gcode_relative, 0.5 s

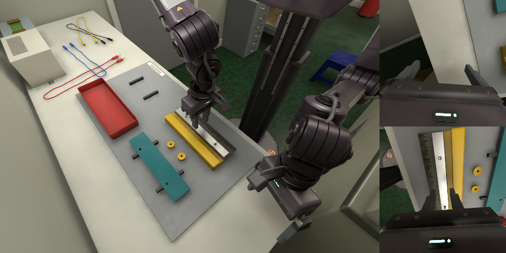R 436 -47 87, 0 0 -100, 99 -17 0, 33. L 549 235 110, 26 8 -96, -53 -82 -21, 110. Base. Camera 734 173 554, -44 -40 -80, -66 75 -1

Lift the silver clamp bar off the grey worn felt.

T1 G91 G1 X-0.7 Y0.2 Z-24.2 A0.1 B-0.3 C0.0 S33.2
